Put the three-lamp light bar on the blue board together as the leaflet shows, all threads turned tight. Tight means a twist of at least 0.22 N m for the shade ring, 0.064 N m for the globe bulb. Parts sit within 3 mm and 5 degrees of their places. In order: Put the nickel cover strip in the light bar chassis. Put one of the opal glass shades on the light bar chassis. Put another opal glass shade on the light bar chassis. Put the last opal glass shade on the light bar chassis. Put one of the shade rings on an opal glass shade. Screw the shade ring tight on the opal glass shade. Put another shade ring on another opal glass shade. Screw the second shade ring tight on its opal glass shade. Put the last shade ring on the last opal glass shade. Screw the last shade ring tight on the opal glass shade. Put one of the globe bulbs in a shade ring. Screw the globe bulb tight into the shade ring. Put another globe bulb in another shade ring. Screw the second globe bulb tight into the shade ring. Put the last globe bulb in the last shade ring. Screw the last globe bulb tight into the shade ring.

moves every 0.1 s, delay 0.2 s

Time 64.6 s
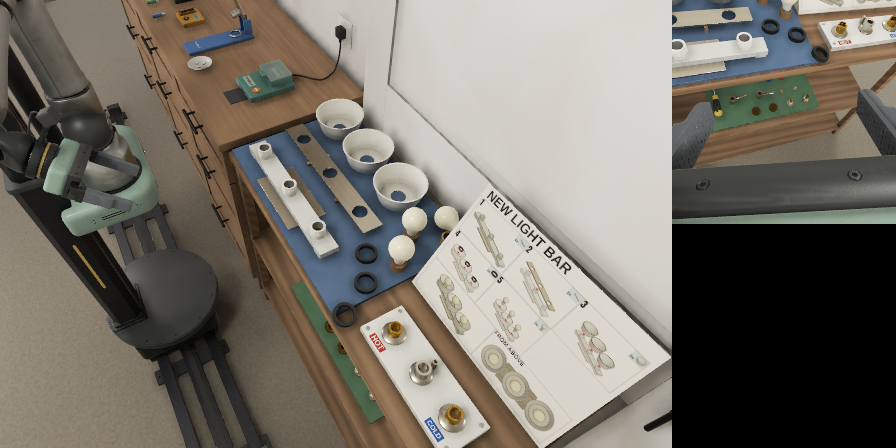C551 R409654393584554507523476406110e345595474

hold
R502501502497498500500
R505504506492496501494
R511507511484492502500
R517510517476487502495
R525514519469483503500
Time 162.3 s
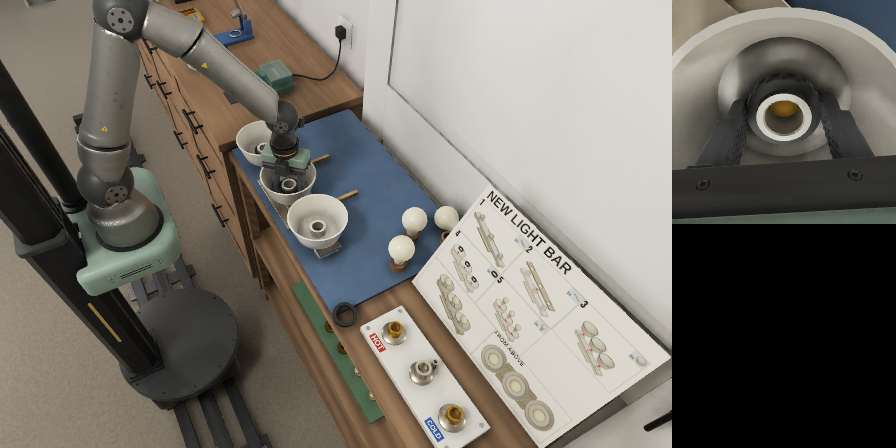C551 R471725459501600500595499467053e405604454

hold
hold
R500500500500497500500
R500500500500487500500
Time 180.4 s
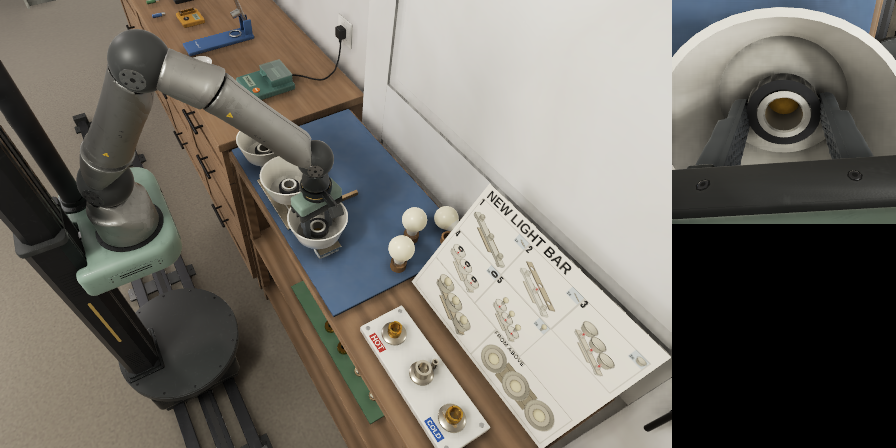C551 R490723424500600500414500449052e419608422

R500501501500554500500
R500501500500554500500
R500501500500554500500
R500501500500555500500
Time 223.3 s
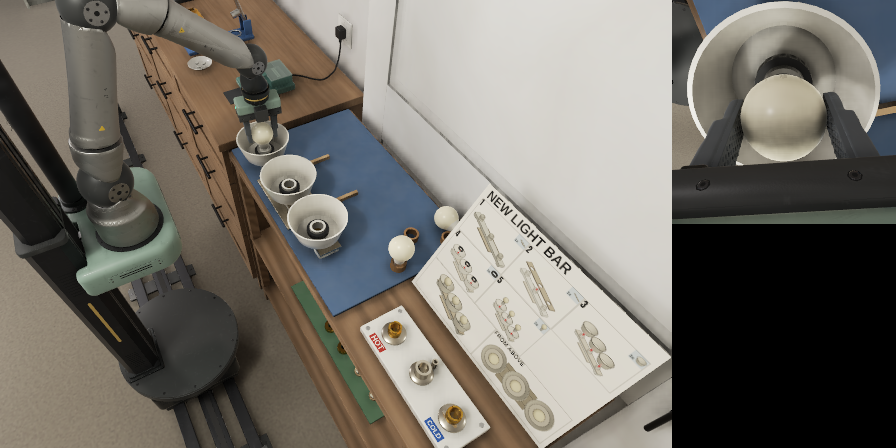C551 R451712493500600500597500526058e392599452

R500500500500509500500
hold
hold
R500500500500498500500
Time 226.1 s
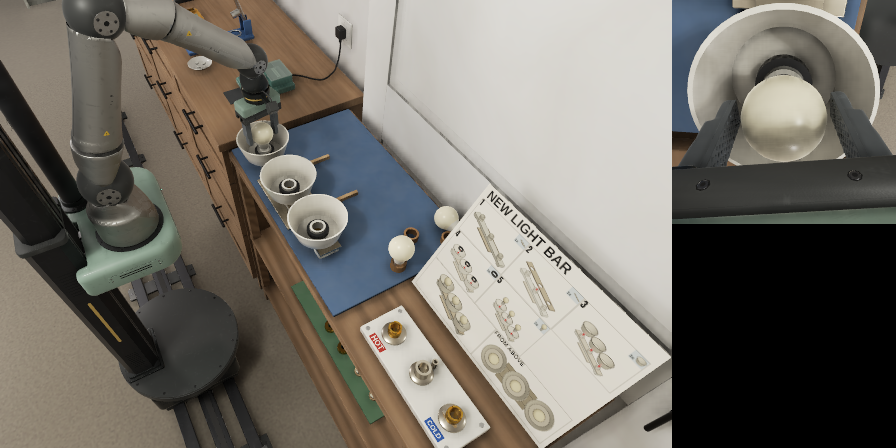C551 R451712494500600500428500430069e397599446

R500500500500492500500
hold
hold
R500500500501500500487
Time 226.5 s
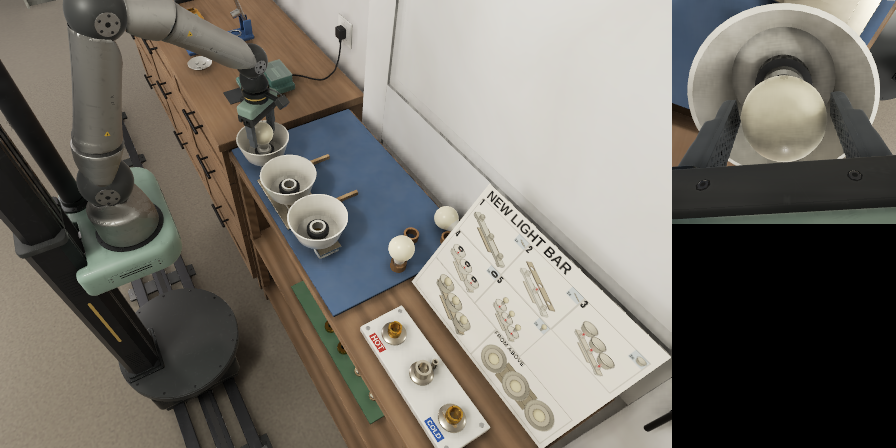C551 R451712493500600500449500414069e397599445

hold
R500500500500500500500
hold
R500500500500502500500
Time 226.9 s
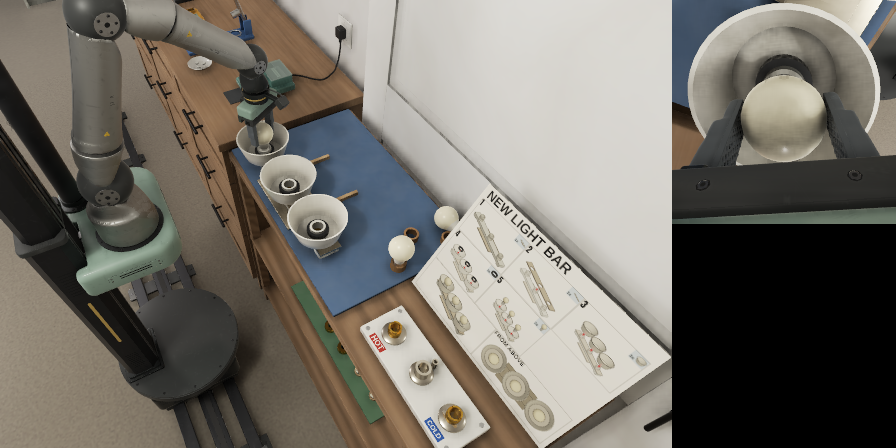C551 R451712494500600500449500414058e397599445

R500500500500512500497
R500500500500524500500
R500500500500536500500
R500500500500545500500
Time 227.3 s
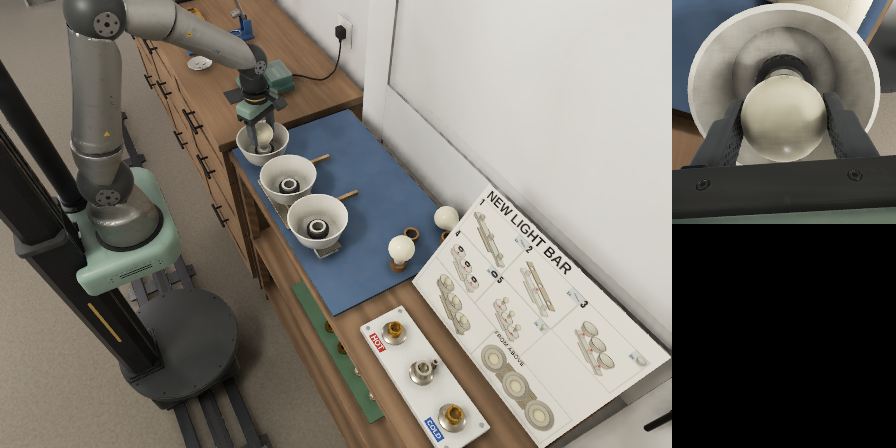C551 R451712494500600500438500421058e397599445

R500500500500549500500
R500500500500550500500
R500500500500550500500
R500500500500550500500
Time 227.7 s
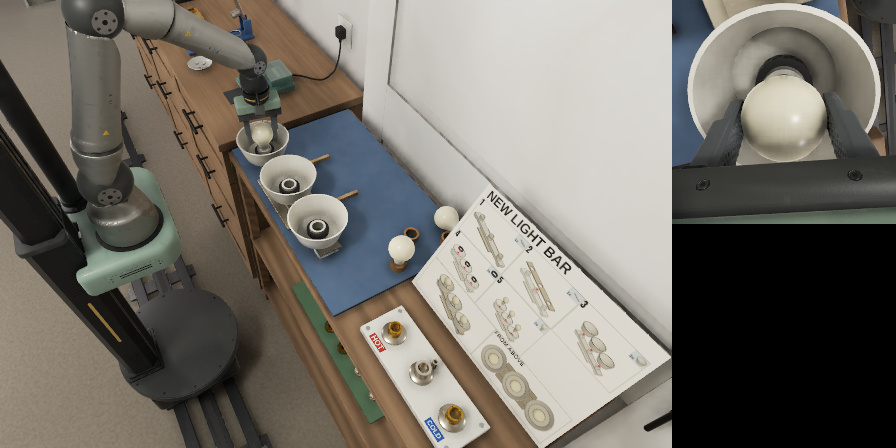C551 R451712493500600500402500479058e396599446

R500500500500550500500
R500500500500550500500
R500500500500550500500
R500500500500550500500
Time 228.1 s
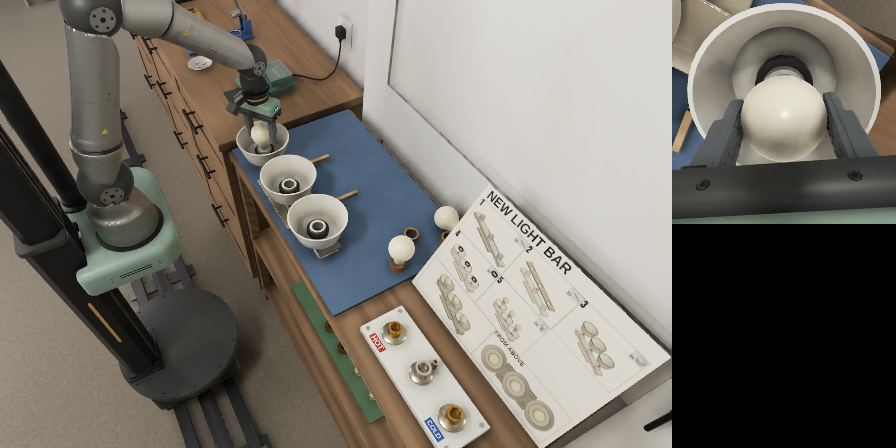C551 R451712493500600500415500553058e395599448

R500500500500549500500
R500501500500549500500
R500501500500550500500
R500501500500550500500
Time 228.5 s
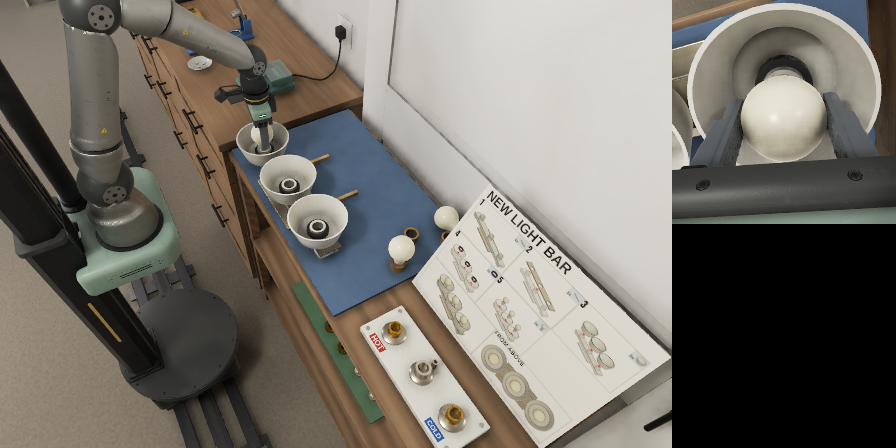C551 R451712494500600500476500597058e394599449

R500500500500550500500
R500500500500550500500
R500500500500550500500
R500500500500548500500
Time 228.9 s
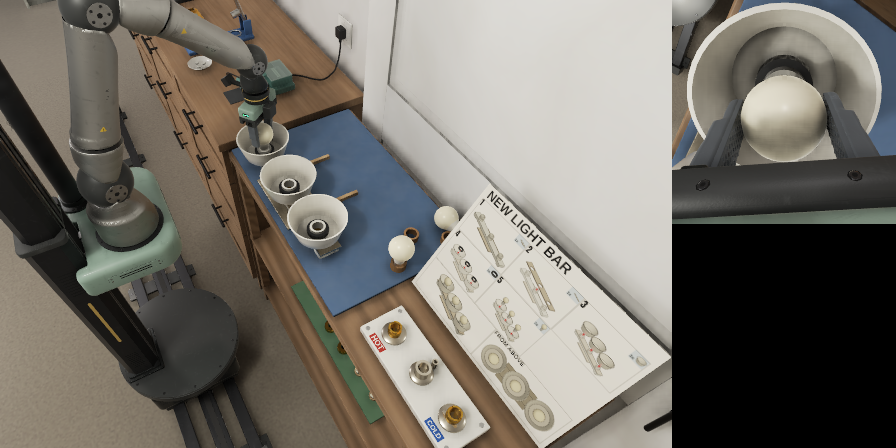C551 R451712494500600500550500586058e393599450

R500500500500539500500
R500500500500529500500
R500500500500523500500
R500500500500519500500
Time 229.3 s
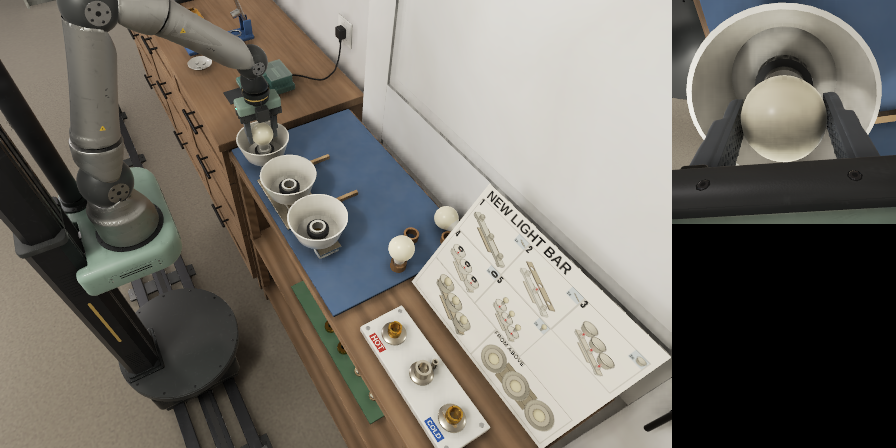C551 R451712494500600500593500538058e392599452

R500500500500516500500
R500500500500514500500
R500500500500514500500
R500500499500513500500
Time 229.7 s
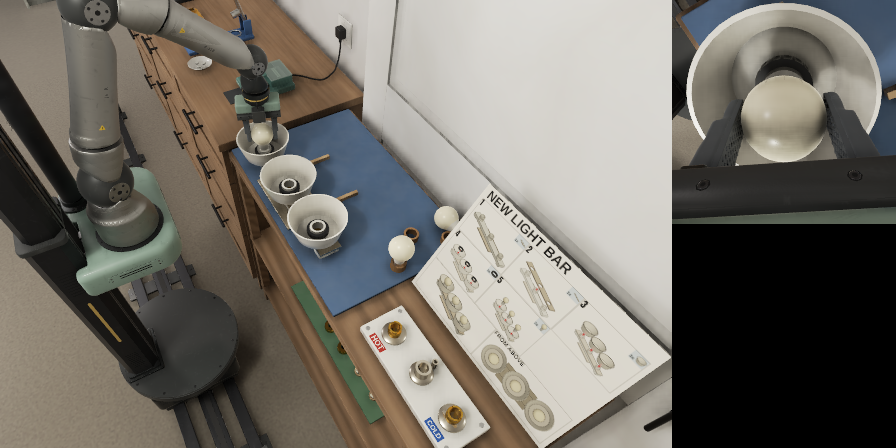C551 R451712494500600500599500513059e392599452

R500500499500509500500
hold
hold
R500500500500501500516
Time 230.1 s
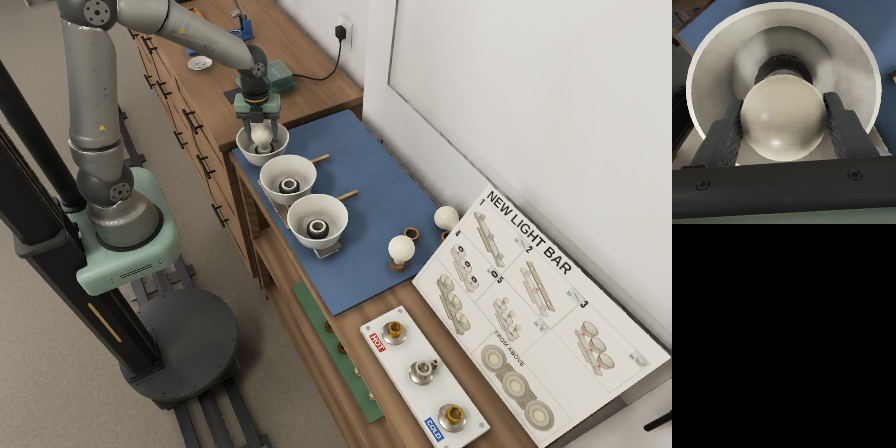C551 R451712493500600500600500500059e392599453

hold
hold
hold
hold
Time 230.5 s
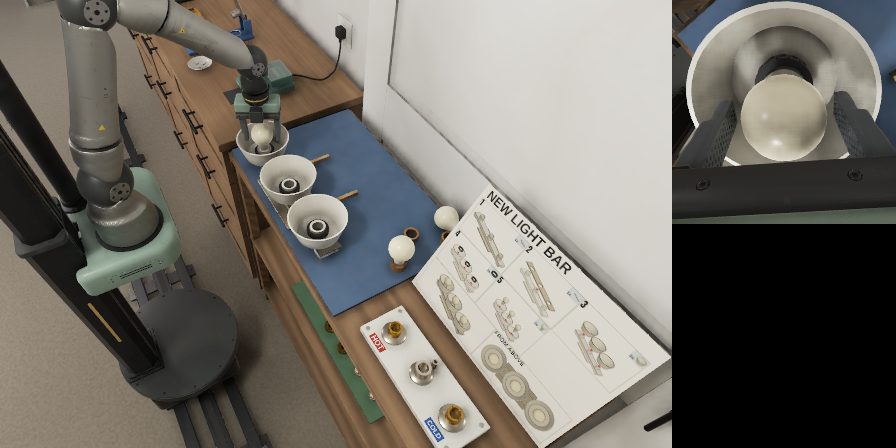C551 R451712493500600500600500499074e392599453

R500496500500495500500
R500490500500488500500
R500481500500479500500
R502476498500470500500
R509477491498463498500
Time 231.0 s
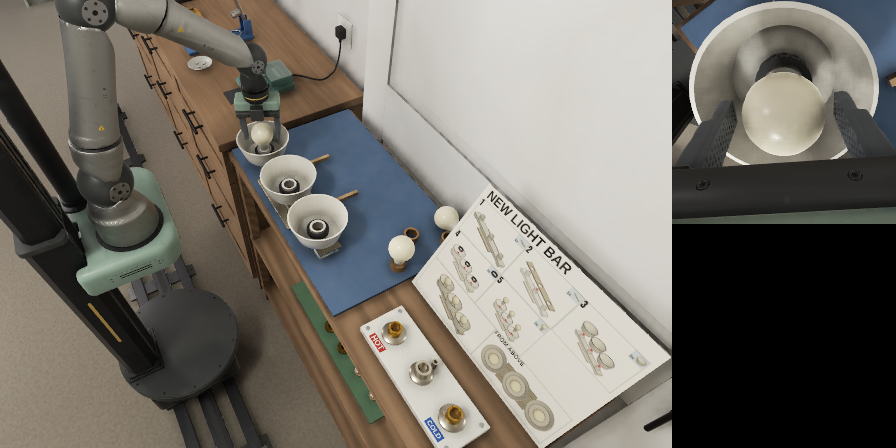C551 R451710493500600500600500507074e391598451

R517483483497458497500
R525491475495457497500
R531498467493458496500
R533501465492458496500
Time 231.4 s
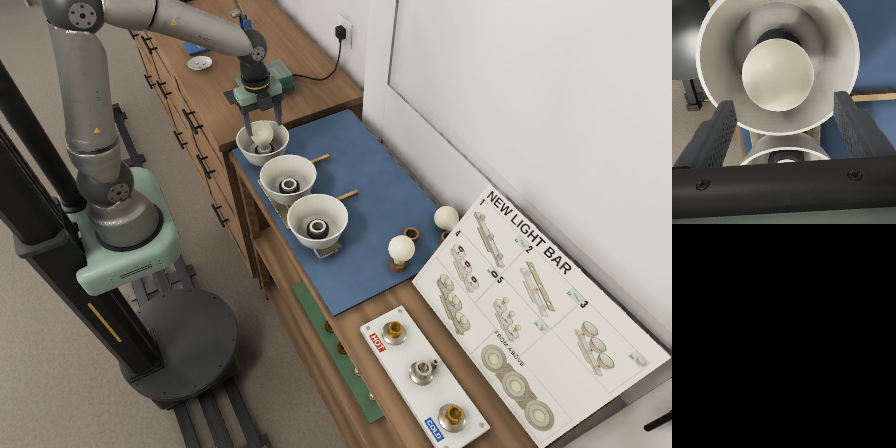C551 R455701490503600498581498558074e388597446

R534500465491458496500
R534500465490458497500
R534500465489458497500
R533500465487458498500
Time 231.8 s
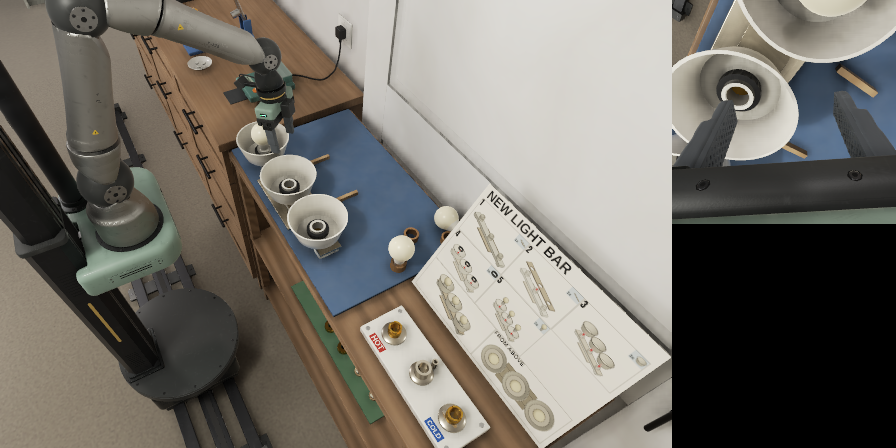C551 R469700474512599491529505596074e391597445

R533500466486458499500
R534500466486459500500
R534500465485460500500
R533501465483460501500
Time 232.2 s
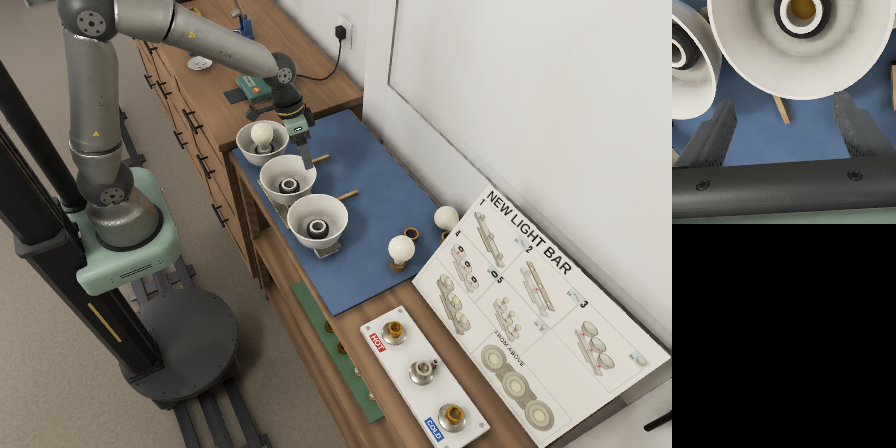C551 R484700459523596484466523591074e396599444

R533500465482461502500
R533499466481461503500
R533500466480461503500
R533500466479462503500
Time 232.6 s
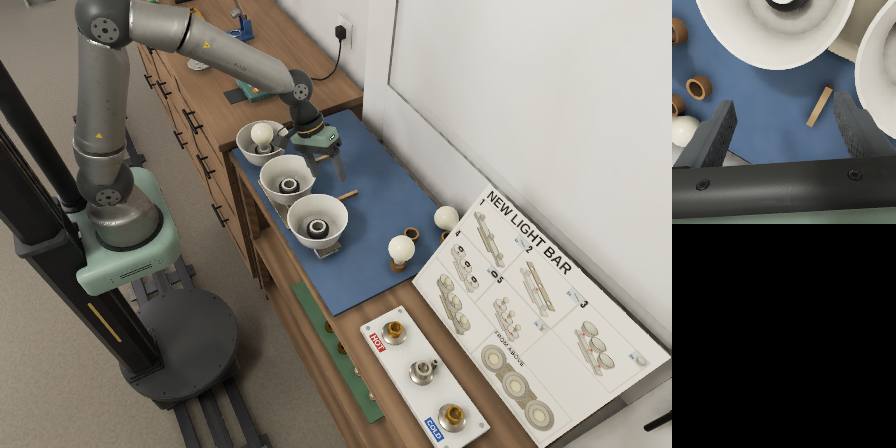C551 R499700443532592478421539547074e403601442

R534499465479463504500
R533499466478464505500
R533500465476464506500
R532500468476466506500
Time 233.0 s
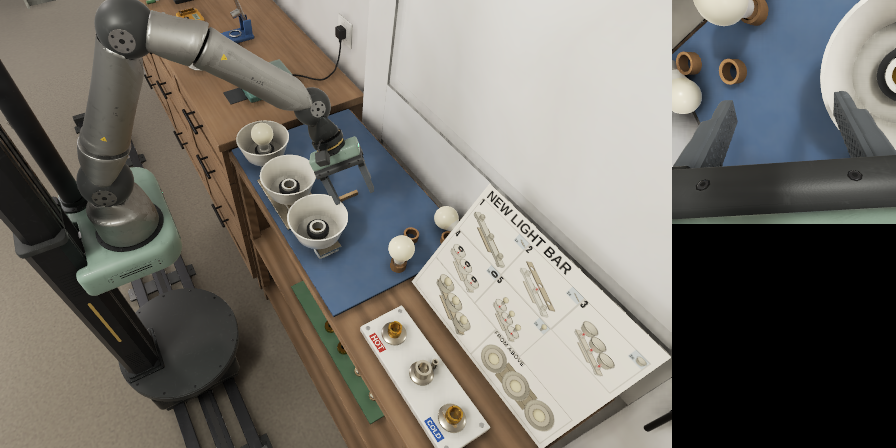C551 R514700428542586471409538483074e412604439

R529499470478470506500
R522499477483477505500
R516499484488484503500
R510499491492490502500
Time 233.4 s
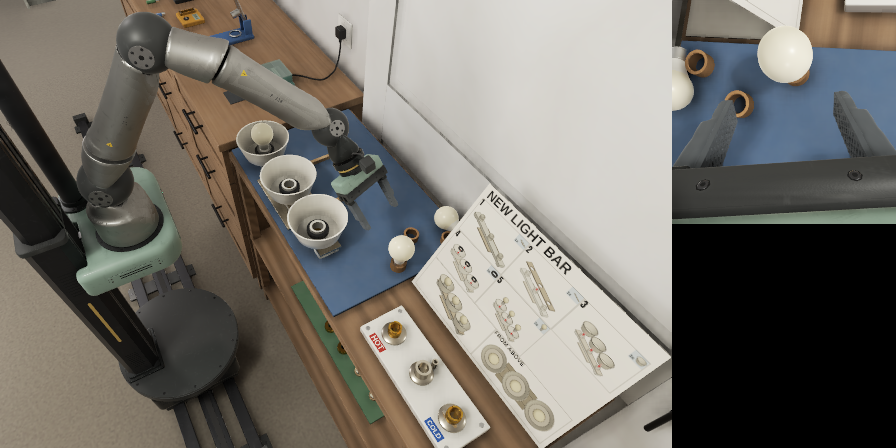C551 R528700413550580465430514430074e420608434

R506500495495494501500
R503500497
hold
hold
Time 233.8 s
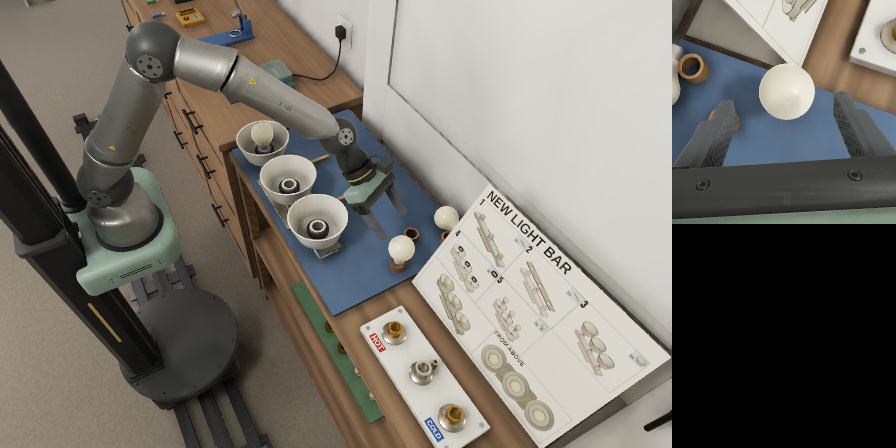C551 R533700408553577464443500418074e423610432

hold
R501505500
R502511499
R505520497
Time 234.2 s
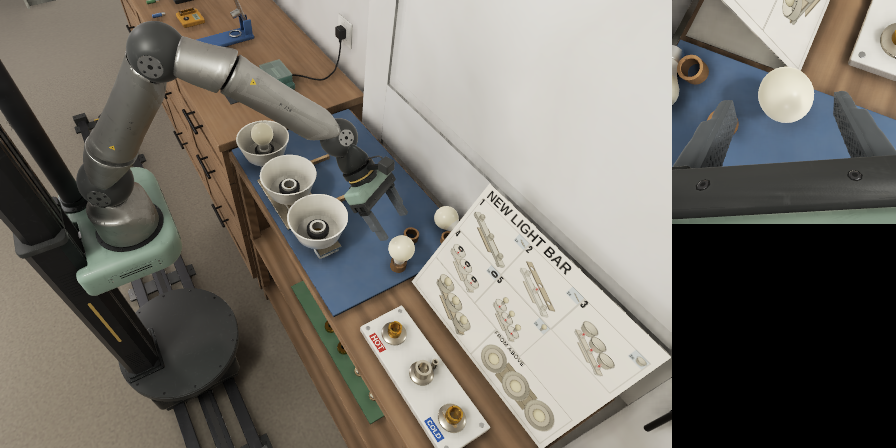C551 R533700407553577464443500418074e424610432

R508526494
R511529492
R511527492
R510520493
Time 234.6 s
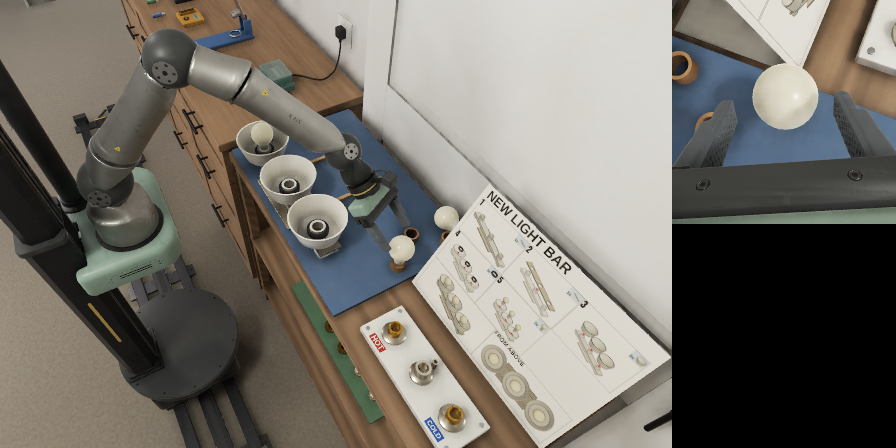C551 R536709406553577464443500418074e429614433

R508513495
R504508496
R503504498
hold
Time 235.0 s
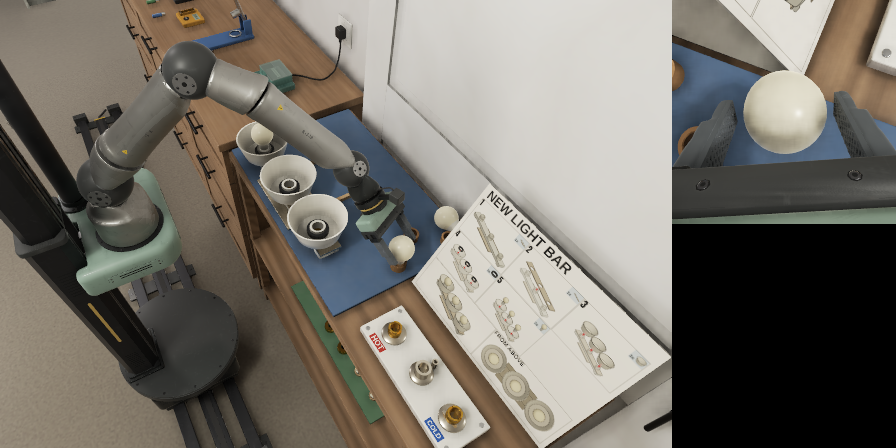C551 R540718403553577464443500418074e436619433

hold
hold
R500500500500500500480
hold
hold
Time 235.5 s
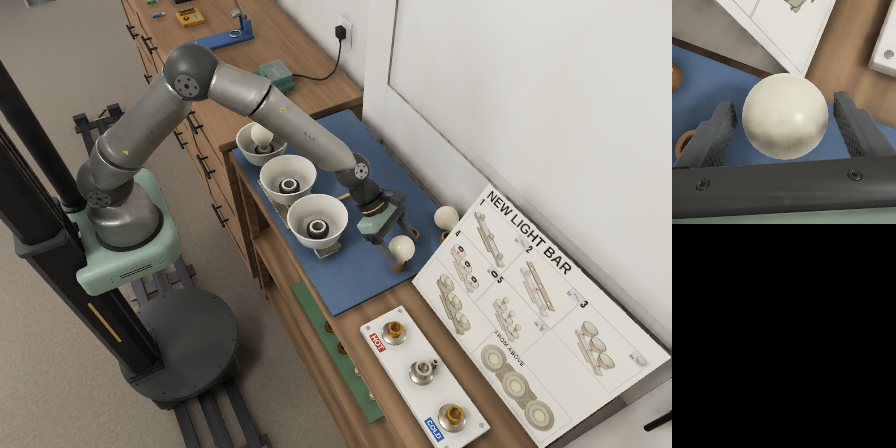C551 R541718403553577464443500418074e437620433

hold
R500497500
R500491500500500500496
R499480500
R498469501
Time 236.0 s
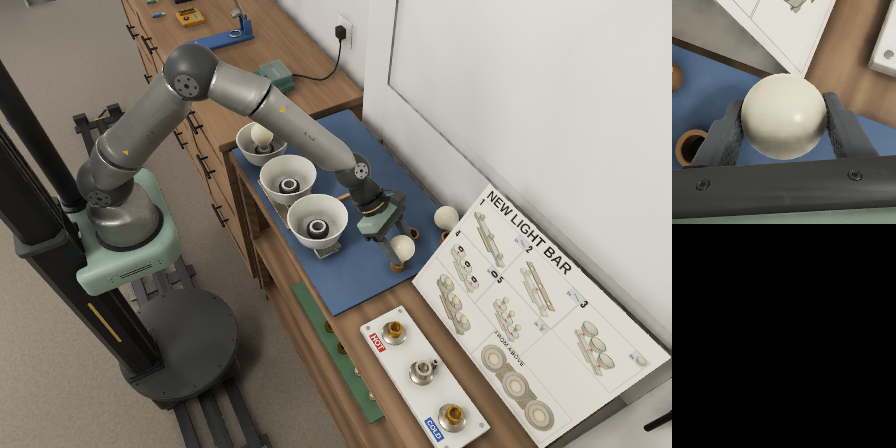C551 R541718403553577464443500418058e436620432

R496461504500499500500
R492456507
R484459513500499500500
R473470522
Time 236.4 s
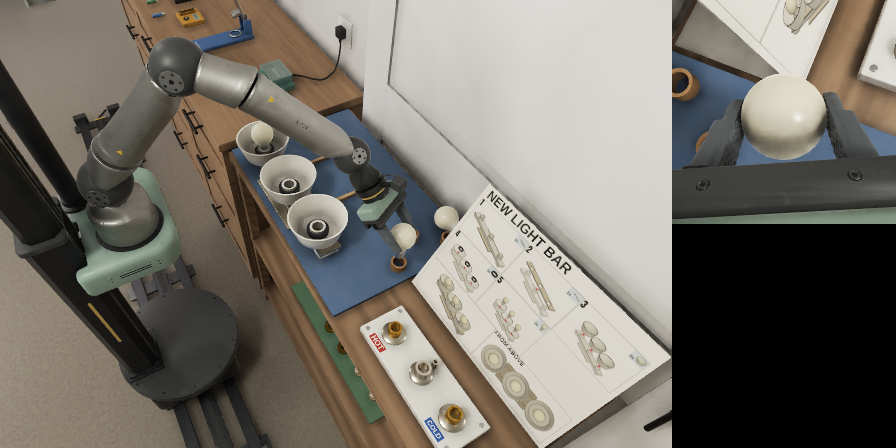C551 R540705403553577464444500417058e430615430

R466483529500499500500
R462493531500498501500
R461499531
R460501531500499500500
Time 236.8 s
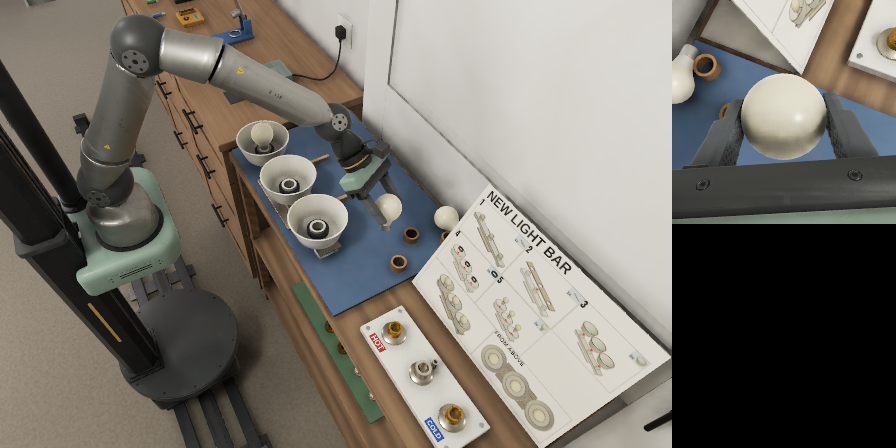C551 R529691412554576465445501416058e416606432

R460501531
R460501532500499501500
R461501532
R461501532
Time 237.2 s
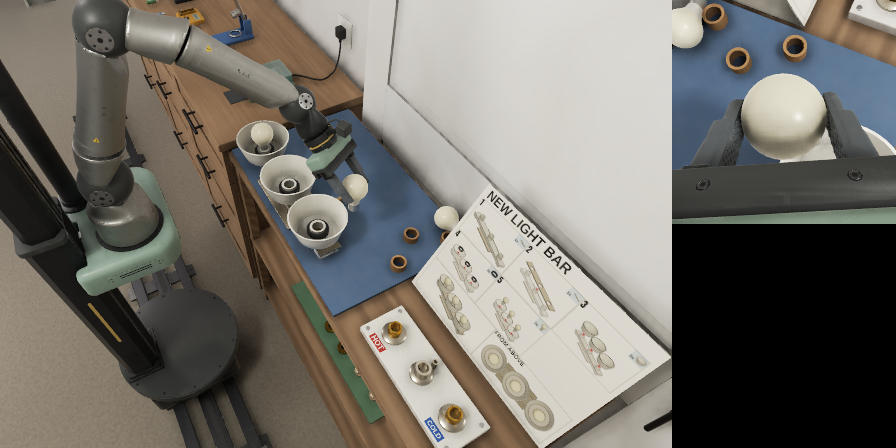C551 R511691426555576466447501415058e402600436

R461500532500499500500
R461500532
R461501532500499501500
R461503532500499501500
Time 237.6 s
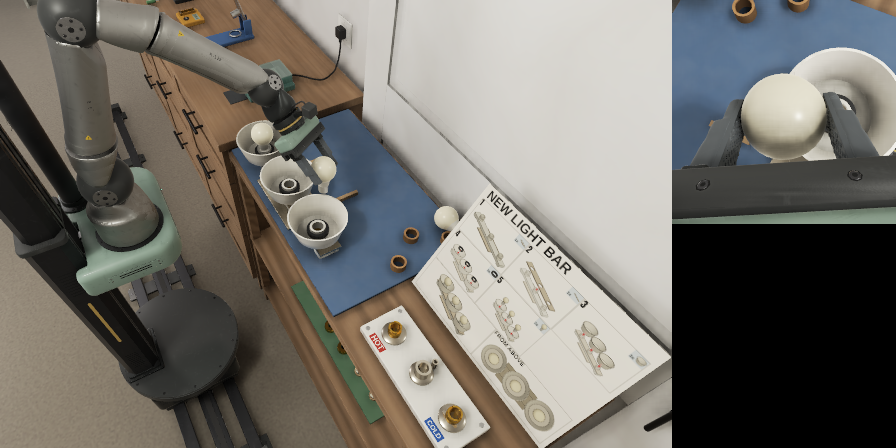C551 R494691441555576467448500414058e389596437

R465510528500499500500
R474520522
R485525514
R494523506501499501500
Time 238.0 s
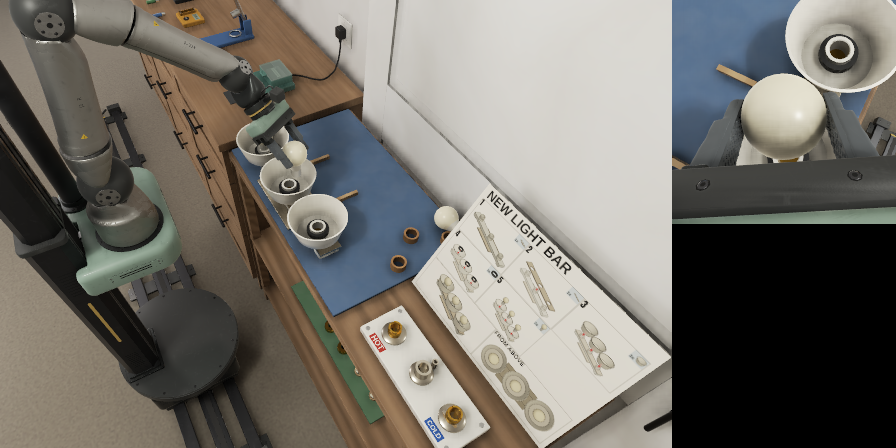C551 R477693454556576468450500414058e381595437

R498516501
R500510500500500500500
R500505500
hold
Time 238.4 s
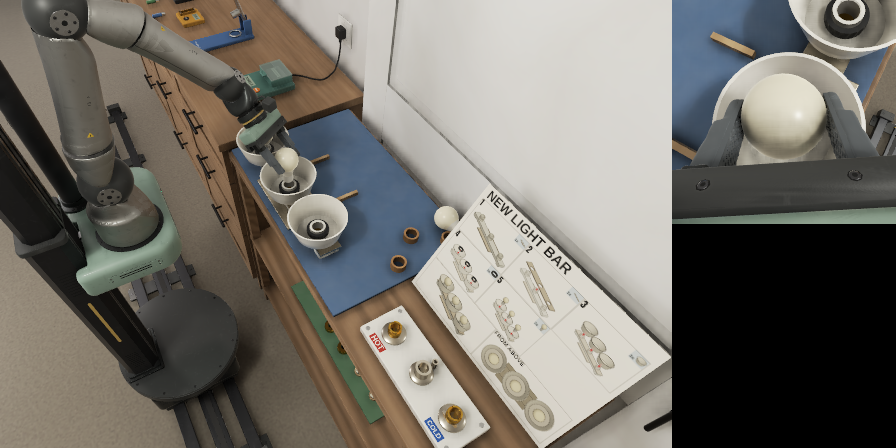C551 R473702458556577469450500413058e385596439

hold
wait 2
R501501499
R501503499
R500504500
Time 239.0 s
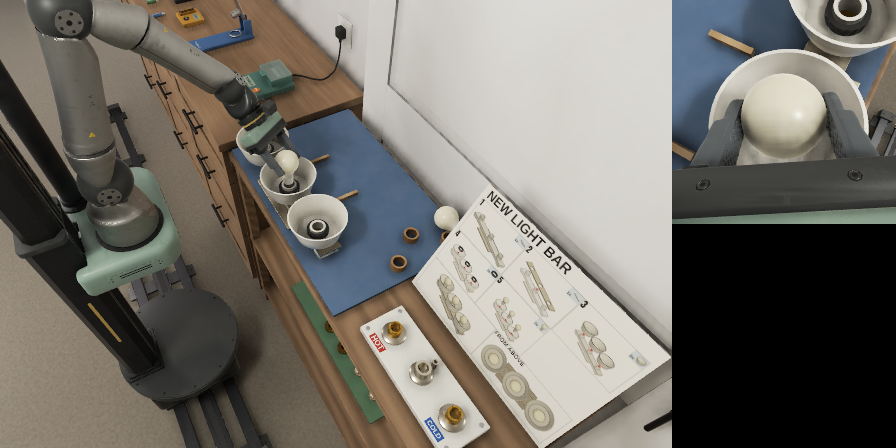C551 R473704458556577468450500413058e386596440

R499505500
R500505500
R500505500
R500505500
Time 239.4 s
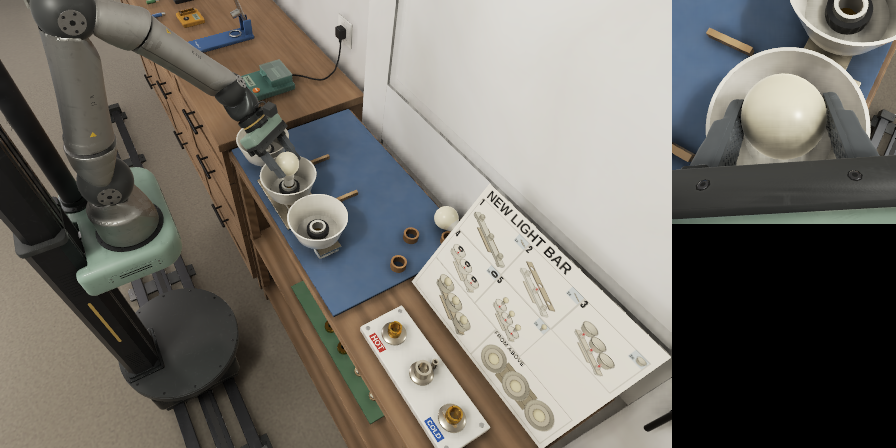C551 R473706457556577468450500413058e387596441

R500505500
R500505500
R500505500
R500505500
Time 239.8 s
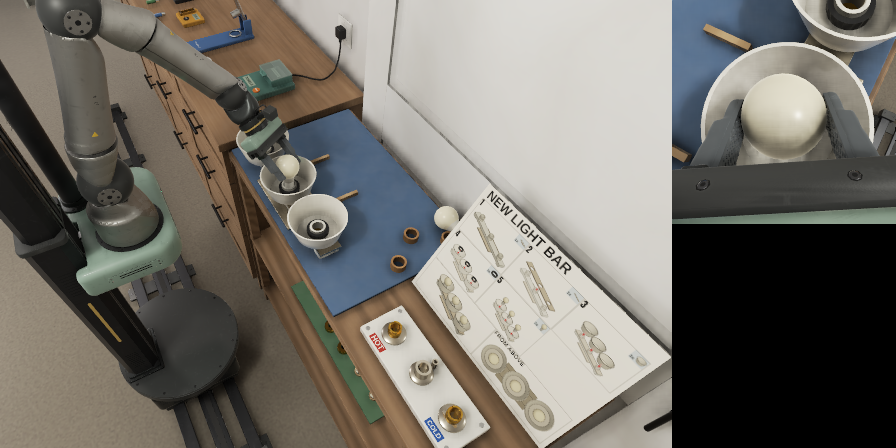C551 R473708457556577468450500413058e389597441

R500504500
R500500500
hold
hold
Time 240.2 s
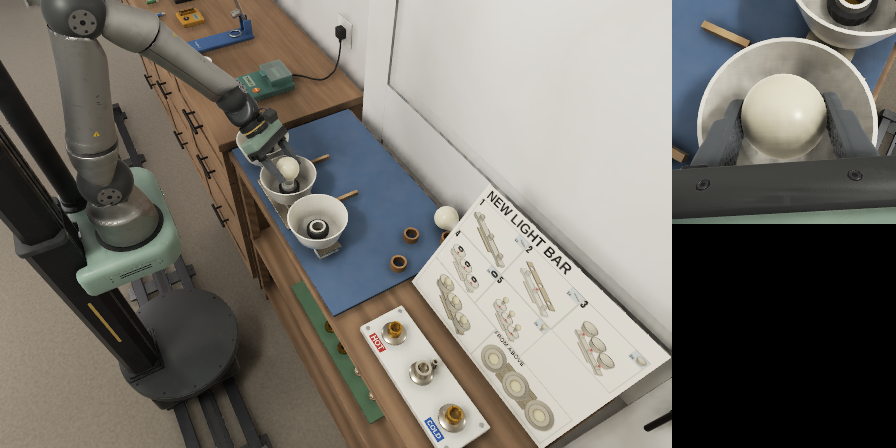C551 R473709457556577468450500413058e390597442

hold
hold
hold
R500500500500500500511
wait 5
R500500500500500501500
R500501500501499505500
R499501500504498510500
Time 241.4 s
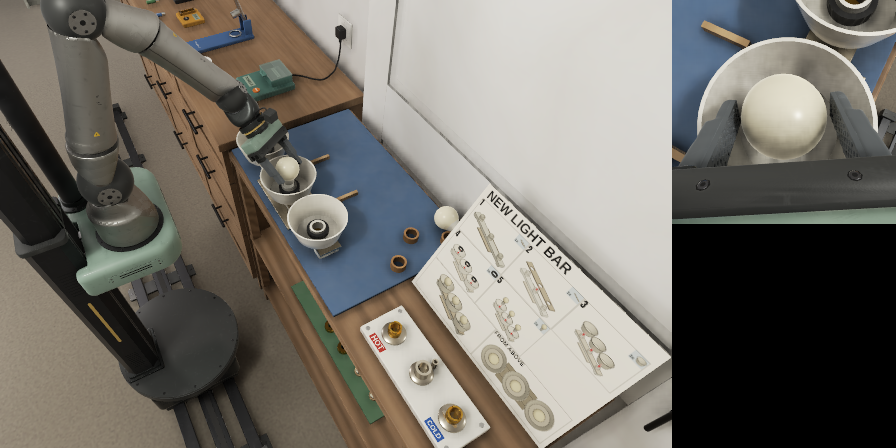C551 R473709457556577468450500413069e390597442

R498501500506496516500
R498501501508495520500
R498502502509494522500
R498502502510493522500
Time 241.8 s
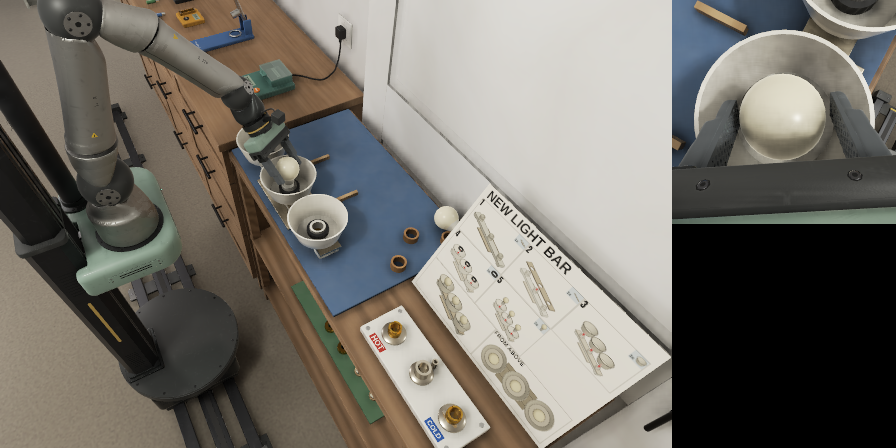C551 R472710457545586474453497412069e390597440

R497501502511493522500
R497501502511493521500
R498500502509495515500
R499500501505497509487
